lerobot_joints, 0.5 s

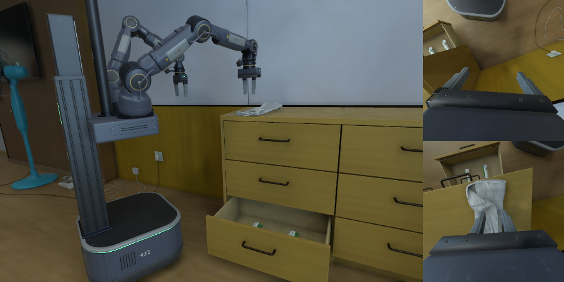R joints 4 52 5 49 -24 79 -17, 635 -266 856, 0 0 -100, -36 93 0, 36. L joints -17 28 -8 101 -19 56 21, 456 170 851, 0 0 -100, 0 100 0, 110. Torso joints 402. Camera -258 -1247 921, 53 81 -24, 83 -56 -5
{"right_j1.pos": 3.6, "right_j2.pos": 52.4, "right_j3.pos": 4.7, "right_j4.pos": 49.5, "right_j5.pos": -24.1, "right_j6.pos": 79.0, "right_j7.pos": -16.8, "right_grip.pos": 32, "left_j1.pos": -16.6, "left_j2.pos": 27.9, "left_j3.pos": -8.3, "left_j4.pos": 101.0, "left_j5.pos": -19.4, "left_j6.pos": 56.2, "left_j7.pos": 20.6, "left_grip.pos": 100, "t1.pos": 401.5}

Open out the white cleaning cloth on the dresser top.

{"right_j1.pos": 6.3, "right_j2.pos": 54.6, "right_j3.pos": 8.9, "right_j4.pos": 47.5, "right_j5.pos": -28.1, "right_j6.pos": 79.2, "right_j7.pos": -44.5, "right_grip.pos": 27, "left_j1.pos": -16.6, "left_j2.pos": 27.9, "left_j3.pos": -8.3, "left_j4.pos": 101.0, "left_j5.pos": -19.3, "left_j6.pos": 56.2, "left_j7.pos": 20.6, "left_grip.pos": 100, "t1.pos": 401.5}
